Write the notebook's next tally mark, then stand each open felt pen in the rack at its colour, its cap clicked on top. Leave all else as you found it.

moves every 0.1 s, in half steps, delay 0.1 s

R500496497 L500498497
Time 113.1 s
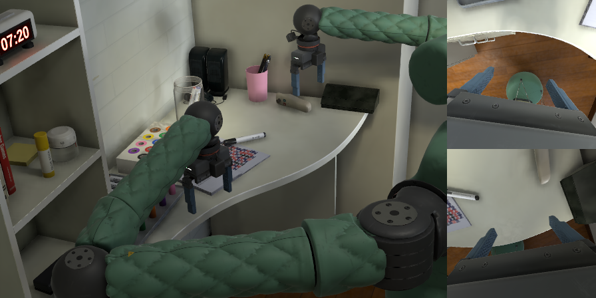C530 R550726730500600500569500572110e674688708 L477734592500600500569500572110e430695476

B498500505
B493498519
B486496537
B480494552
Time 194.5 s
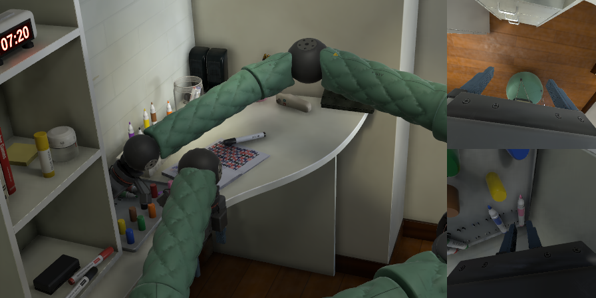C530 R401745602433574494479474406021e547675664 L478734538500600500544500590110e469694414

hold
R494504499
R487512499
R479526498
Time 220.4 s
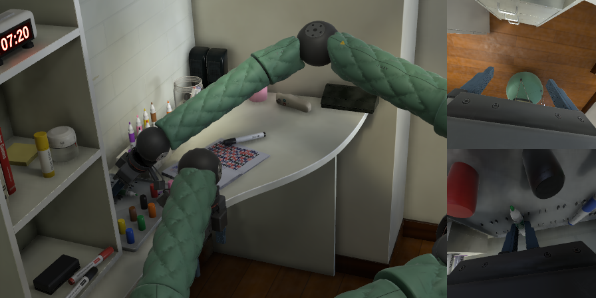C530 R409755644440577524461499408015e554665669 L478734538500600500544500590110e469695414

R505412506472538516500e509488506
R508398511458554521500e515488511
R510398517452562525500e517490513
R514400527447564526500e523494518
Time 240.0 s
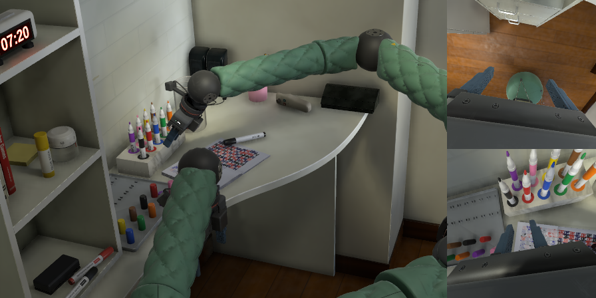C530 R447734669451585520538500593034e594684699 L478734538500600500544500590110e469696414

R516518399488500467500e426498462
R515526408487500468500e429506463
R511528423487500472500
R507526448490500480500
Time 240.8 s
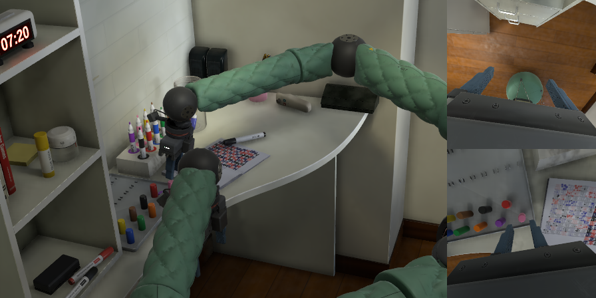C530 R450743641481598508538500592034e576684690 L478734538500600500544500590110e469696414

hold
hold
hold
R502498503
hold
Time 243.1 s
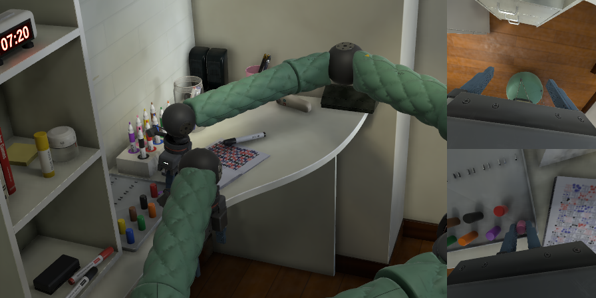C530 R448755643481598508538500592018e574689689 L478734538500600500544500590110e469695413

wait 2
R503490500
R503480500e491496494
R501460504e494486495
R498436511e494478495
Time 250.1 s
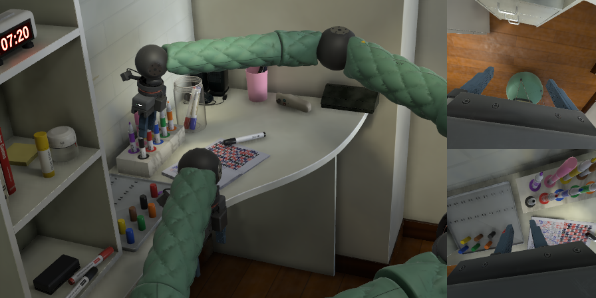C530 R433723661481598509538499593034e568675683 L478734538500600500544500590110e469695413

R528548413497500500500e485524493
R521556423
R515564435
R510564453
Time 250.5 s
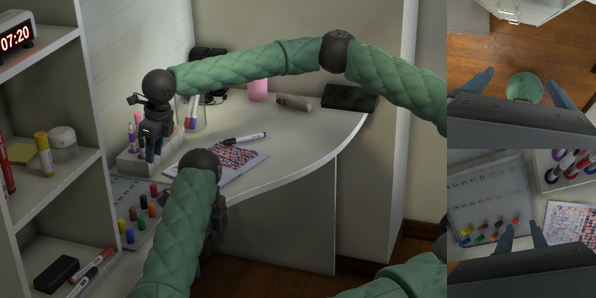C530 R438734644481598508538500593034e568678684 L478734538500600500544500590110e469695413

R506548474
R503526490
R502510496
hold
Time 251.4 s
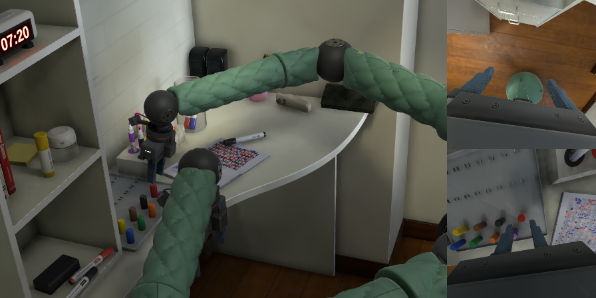C530 R438744639481598508538500593034e566684683 L478734537500600500544500590110e469694413

R494538505e485522489
R494540505
R495536504
R496520501
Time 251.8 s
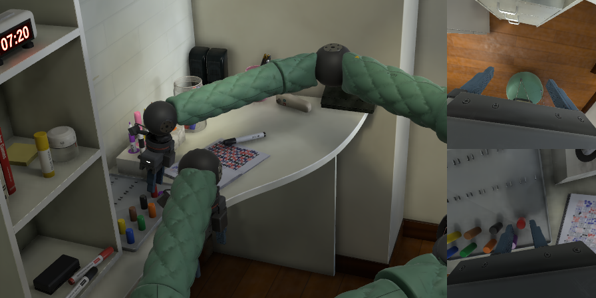C530 R437752640481598508538500593034e565687682 L478734537500600500544500590110e469695413

R500512500
hold
hold
hold
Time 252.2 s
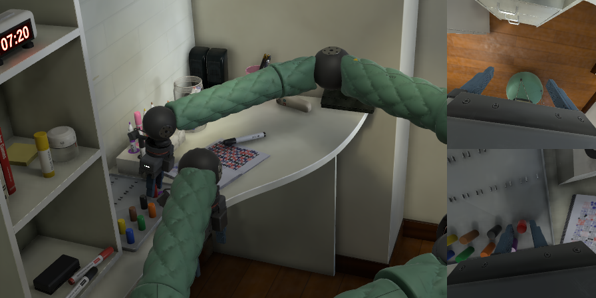C530 R436755640481598508538500593034e564689682 L478734538500600500544500590110e469695413

R501498502500500500466
hold
hold
R503496500
hold
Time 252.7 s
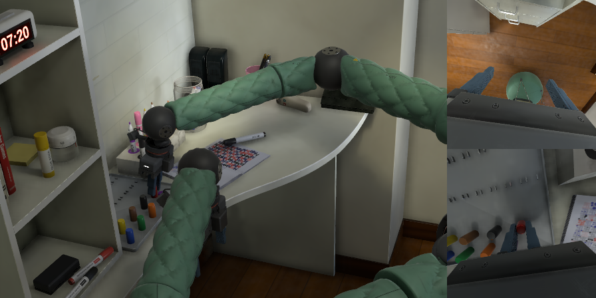C530 R436755640481598508538500593018e564689682 L478734538500600500544500590110e469695413

hold
R503490500
R503480500
R504460505
R501436512e496478495
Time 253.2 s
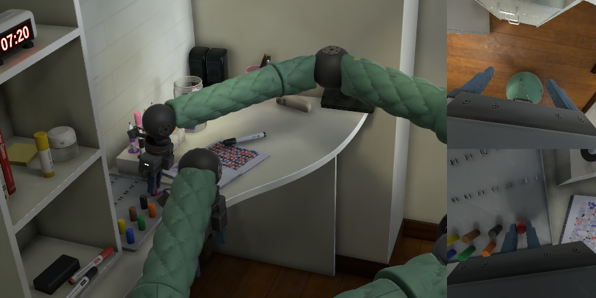C530 R436753640481598508538500593018e564688682 L478734538500600500544500590110e469695413

R499418526e496472495
R496408545e496470495
R495410565e500472497
R493418579e500476497
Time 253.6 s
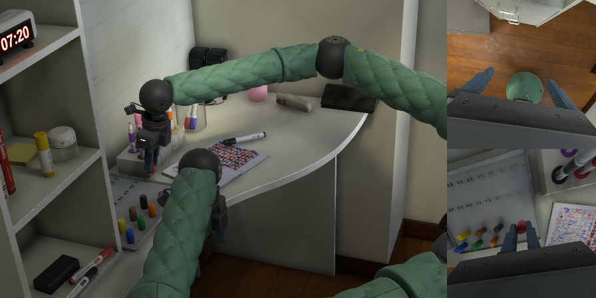C530 R435736647481598508538500593018e566682683 L478734537500600500544500590110e469694413

R492424587e499478496
R491432593
R490436601
R490446601
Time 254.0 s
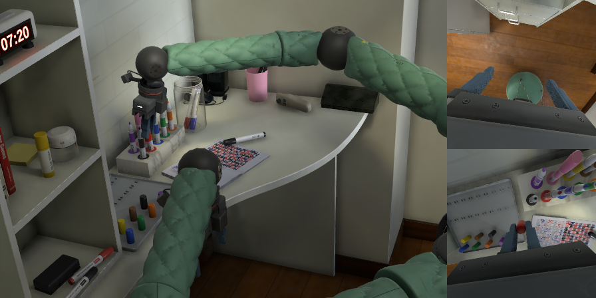C530 R433721665481598507538500593018e568675683 L478734538500600500544500590110e469695413

R490462596
R494484584e481506487
R496500560e481508487
R499508533e482510489
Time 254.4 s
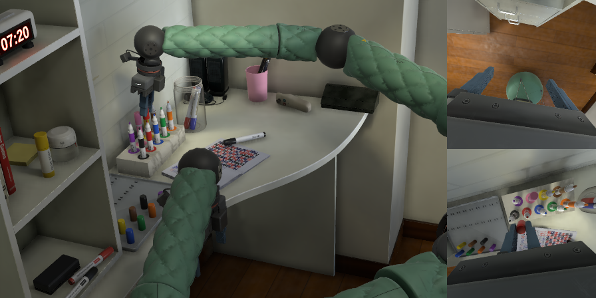C530 R431716683481598507538500593018e568674683 L478734538500600500544500590110e469694413

R501508512
hold
hold
hold
R503504500
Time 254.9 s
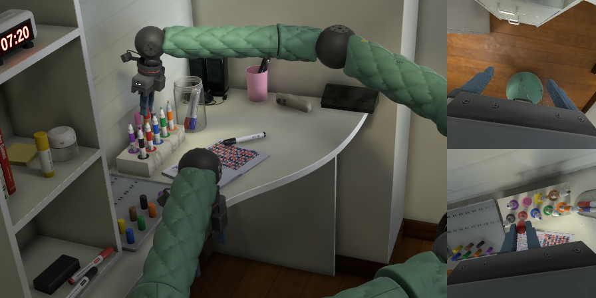C530 R430717686481598508538500593018e568674683 L478734538500600500544500590110e469694413

R501510502
R501520502
R502526499
R503532498
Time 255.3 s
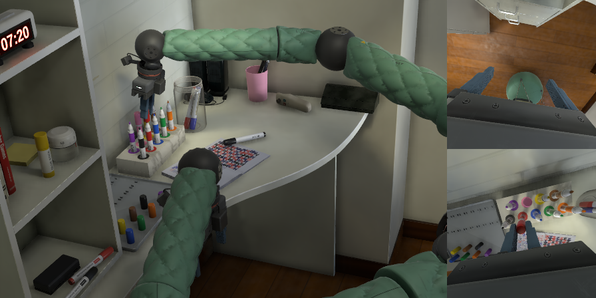C530 R430721686481598508538500593018e568676683 L478734538500600500544500590110e469694413

R503530500
R503530500
R500524500
R500524500
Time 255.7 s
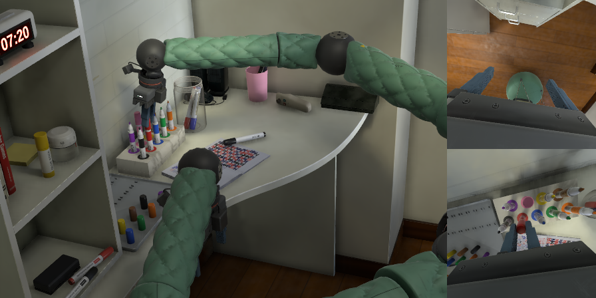C530 R430726686481598508538500593018e568679684 L478734538500600500544500590110e469694413

R501530502
R501526502
R502516503
R501506502e483502487
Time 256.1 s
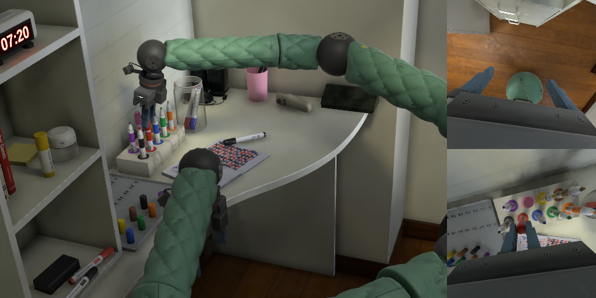C530 R430727686480598508538500593018e568680684 L478734537500600500544500590110e469694413

R504496502
hold
R504494499
hold
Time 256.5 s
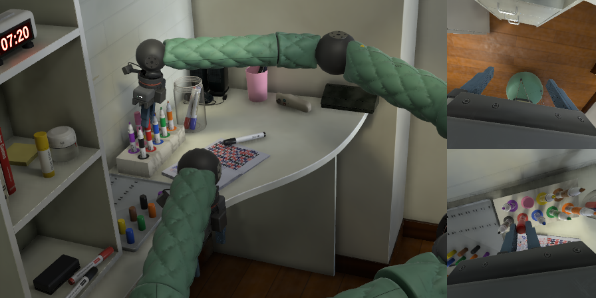C530 R430727686481598507538500593018e568679683 L477734538500600500544500590110e469695413

R504496499
hold
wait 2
R503496500500500500516
hold
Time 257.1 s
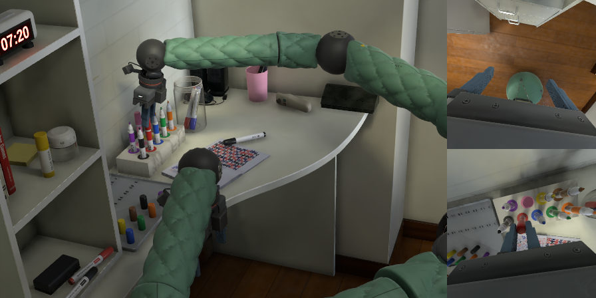C530 R430727686481598508538500593018e568679684 L478734538500600500544500590110e469694413

hold
hold
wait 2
R502492499
R503482498
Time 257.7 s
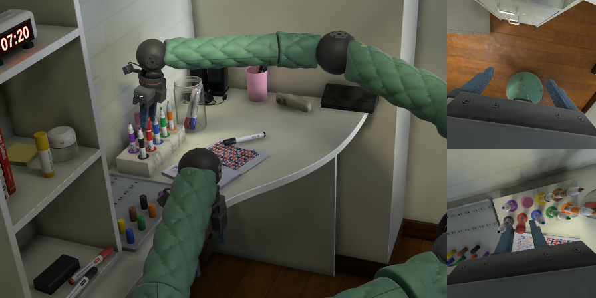C530 R430726686481598508538500593034e568678684 L478734538500600500544500590110e469694413

R504468492
R509454481
R515454459
R523466434
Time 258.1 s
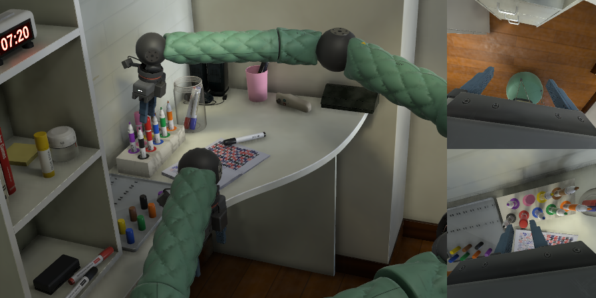C530 R431720684481598508538500593034e568676684 L478734538500600500544500590110e469694413

R528488413e499494498
R530504404e496500498
R530516402e496506498
R532522400
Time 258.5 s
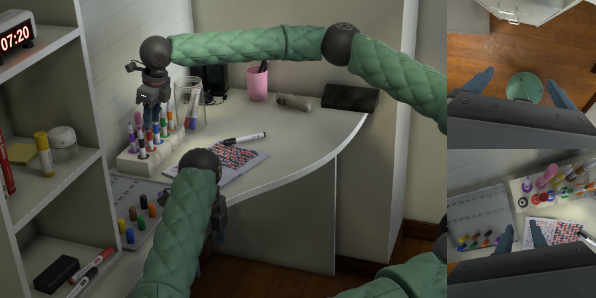C530 R436719666481598508538500593034e571673685 L478734538500600500544500590110e469695413

R531526403
R529532407
R527540408
R524548411e480524490
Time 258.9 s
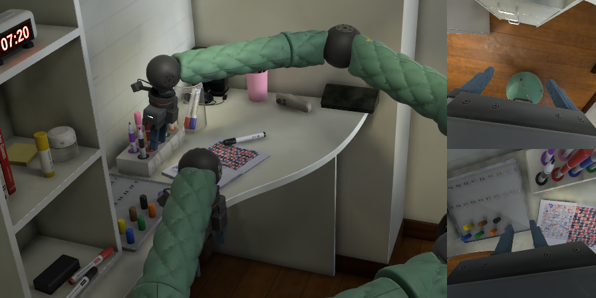C530 R442725646481598508538500593034e572675686 L478734538500600500544500590110e469695413

R520556422e475524486
R513562433e475530486
R508562453e475534486
R503548473
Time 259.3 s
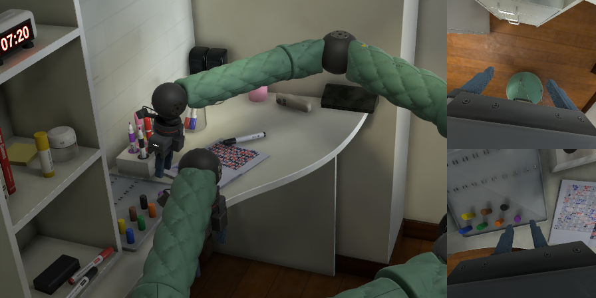C530 R445737631481598508538500593034e569679684 L478734537500600500544500590110e469695413

R502528489
hold
hold
hold
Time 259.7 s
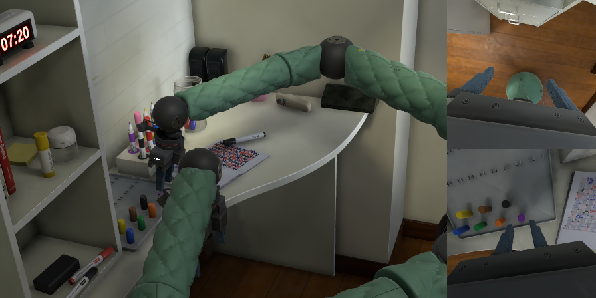C530 R445743628481598508538500593034e567682684 L478734538500600500544500590110e469694413

hold
hold
R502498503
hold
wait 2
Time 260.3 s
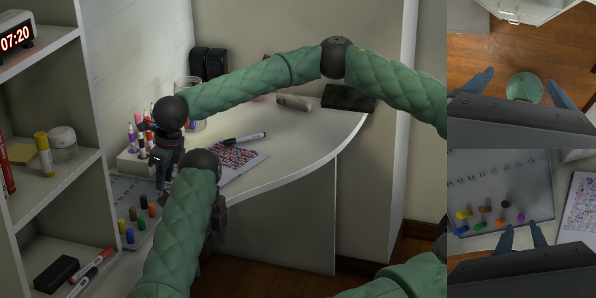C530 R445743629481598508538500593034e567682684 L478734538500600500544500590110e469694413

R501506502
R497516502
R495530504
R494538505
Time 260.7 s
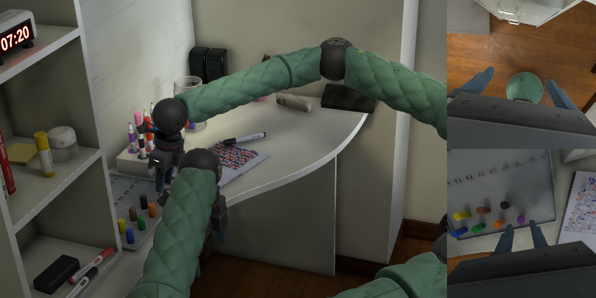C530 R444745629481598508538500593034e567683684 L478734537500600500544500590110e469694413

R494540505
R495534504
R498522504
R500512503
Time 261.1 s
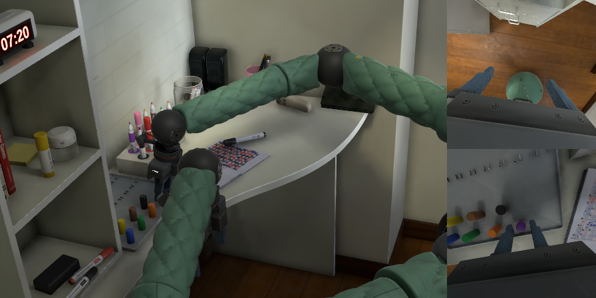C530 R443754630481598508538500593034e566688683 L478734538500600500544500590110e469694413

hold
hold
hold
hold
R503498500500500500466
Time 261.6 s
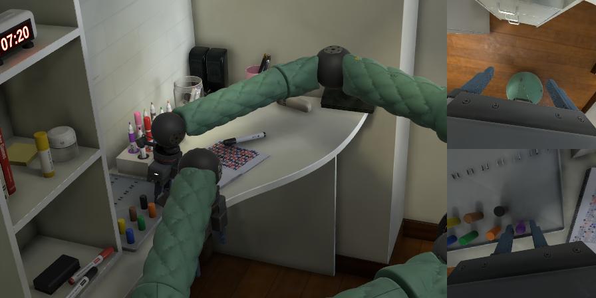C530 R442755630481598508538500593034e566689683 L478734538500600500544500590110e469694413

hold
hold
hold
R503494500
R503486500e494498495
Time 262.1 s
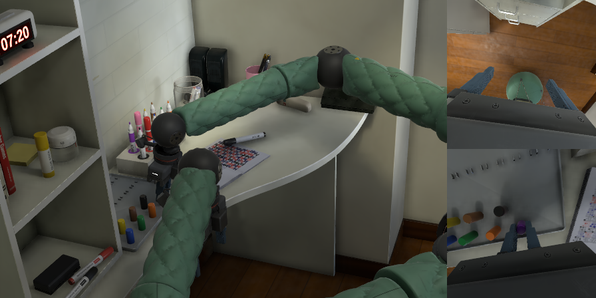C530 R442755630481598508538500593018e566689683 L478734538500600500544500590110e469694413

R501472502e493488493
R499448508
R494428519
R484412539
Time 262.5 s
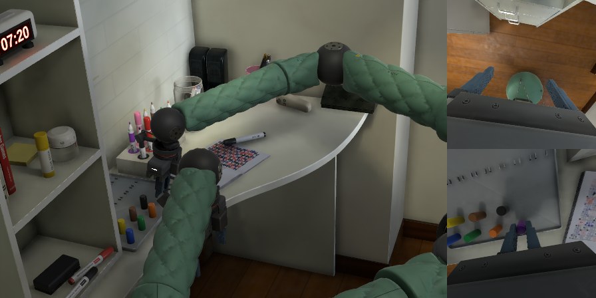C530 R442750630481598508538500593018e566686683 L478734537500600500544500590110e469695413

R477414556e494470492
R470422574
R465424585
R463436591
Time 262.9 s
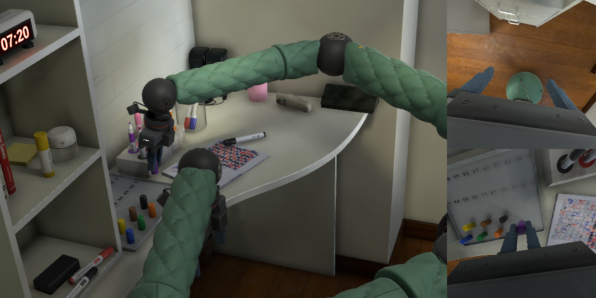C530 R437733641481598507538500593018e566678682 L478734538500600500544500590110e469694413

R461442593
R461448593e468488473
R460448598
R460456598
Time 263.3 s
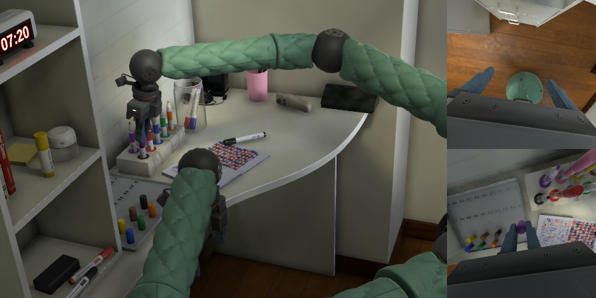C530 R429722660482598507538500593018e564675680 L478734538500600500544500590110e469695413

R458466599
R465486587
R472500570
R485510543
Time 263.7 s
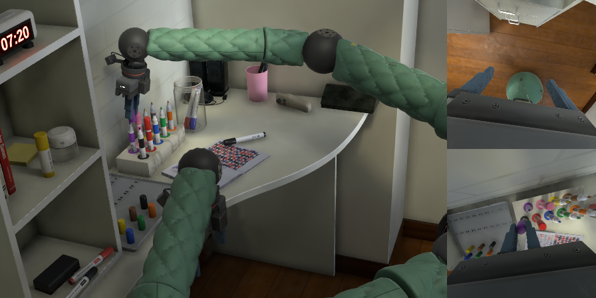C530 R420715679482598507538501593018e557674674 L478734538500600500544500590110e469695413

R494510519
R500506507
hold
hold
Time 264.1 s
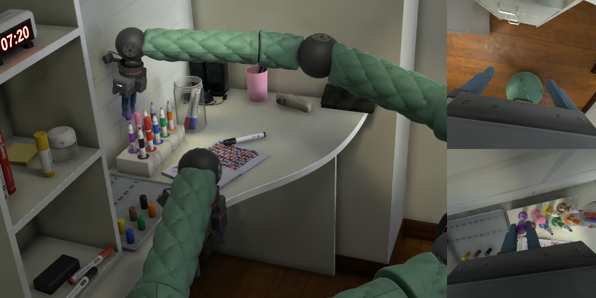C530 R418717685481598508538500593018e555675672 L478734538500600500544500590110e469695413

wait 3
R504498499
Re483502483
hold
hold
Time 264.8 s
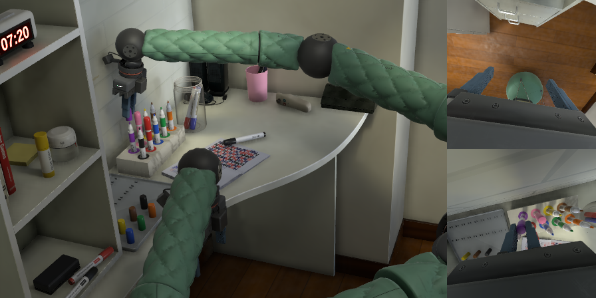C530 R418718685481598508538500593018e555675672 L478734538500600500544500590110e469695413

hold
R503504500
R503514500
R504526499
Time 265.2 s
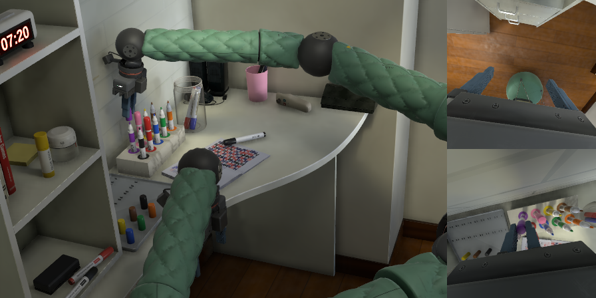C530 R418718685481598508538500593018e555674672 L478734538500600500544500590110e469695413

R506534501
R504536502
R501534502
R500530500
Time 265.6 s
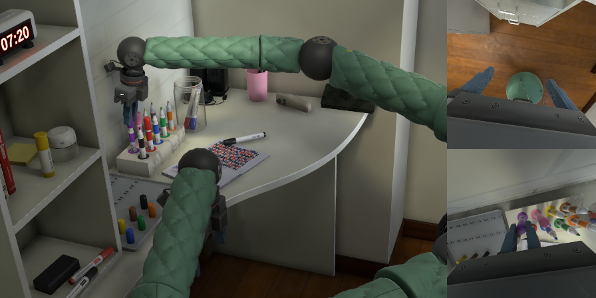C530 R418725685481598508538500593018e555678673 L478734538500600500544500590110e469695413

R502526499
hold
R501520502
R501510502
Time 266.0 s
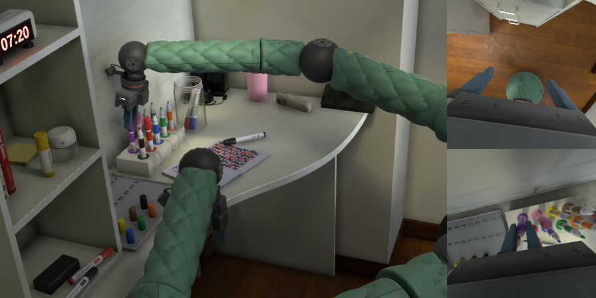C530 R418727685480598508538500593018e555680673 L478734537500600500544500590110e469695413

R503498500
R506496501
hold
hold
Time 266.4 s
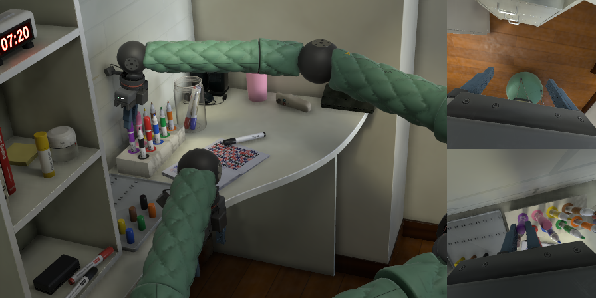C530 R417727685481598508538500593018e555680673 L477734538500600500544500590110e469695414

R504496499
hold
hold
R503496500500500500516
